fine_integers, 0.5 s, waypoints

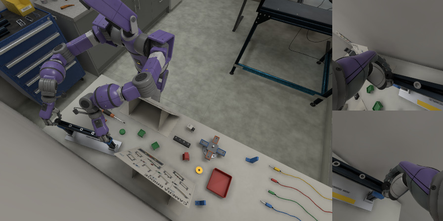R 652 -151 208, -1 0 -100, 99 10 -1, 23, tips 15 28 124, 24 65 125, 7 66 125, -10 41 60. L 590 152 207, 0 1 -100, -57 -82 0, 22, tips 16 -29 124, 24 -65 125, 6 -66 125, -10 -41 59. Base. Camera 725 619 1063, -45 -25 -85, -50 87 1
65241,-15053,20768,-20985,-23273,35,2256,1451,2826,12383,2410,6523,12462,652,6642,12488,-1035,4070,5957,58975,15173,20744,-29933,9328,109,2227,1557,-2855,12376,2413,-6550,12515,562,-6614,12487,-993,-4055,5909,0,0,0

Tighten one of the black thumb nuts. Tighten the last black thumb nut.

65313,-14868,20769,-29541,-10635,-42,801,1705,3848,12101,2291,6082,12367,574,6068,12299,-1035,4170,5657,58855,15302,20716,-22143,22319,36,852,1431,-3526,12183,2301,-6058,12418,662,-6222,12400,-995,-4214,5609,-1,-14,-8
